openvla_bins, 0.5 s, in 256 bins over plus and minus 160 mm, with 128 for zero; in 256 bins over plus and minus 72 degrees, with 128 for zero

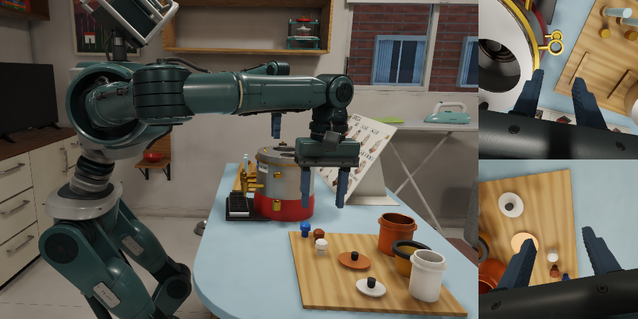R 161 80 688, -2 97 23, -100 -1 -5, 57. L 123 -86 1204, -1 97 23, -9 -23 97, 36. Base. Camera 428, 2 -97 -24

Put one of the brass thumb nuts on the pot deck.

128 128 128 128 128 128 132 109 139 237 129 122 127 83 128 128 128
